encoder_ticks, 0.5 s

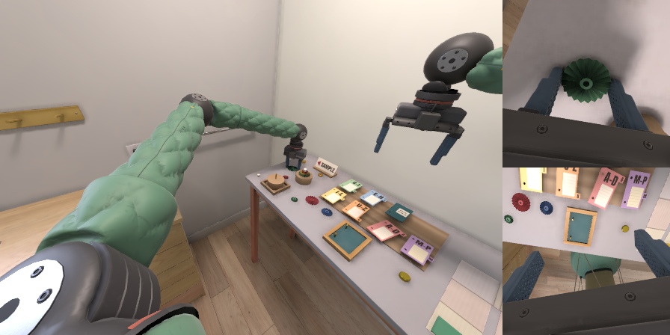R joints 111 35 -90 107 -70 96 -107, 696 -57 313, 0 0 -100, 0 -100 0, 110. L joints 103 38 -121 77 106 -70 34, 935 319 7, 0 0 -100, 0 -100 0, 56. Torso joints 569. Camera 138 52 524, 69 48 -54, 57 -82 -1
3311,2444,1023,3263,1246,3143,831,110,3225,2481,671,2926,3249,1248,2431,56,569

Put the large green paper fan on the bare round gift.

3311,2445,1023,3263,1246,3143,831,110,3237,2480,664,2928,3260,1245,2428,54,570
